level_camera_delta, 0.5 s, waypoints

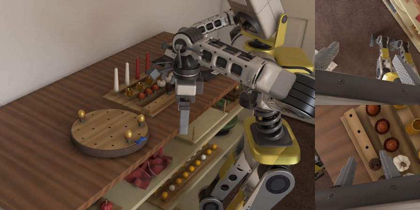R 74 799 1672, -33 90 -27, -64 0 77, 49. L 85 558 939, 0 100 0, 2 0 100, 110. Base. Camera 914, 2 49 87, 100 -3 0

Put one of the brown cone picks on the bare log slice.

R508501520500500500499 L500500500 B500500500
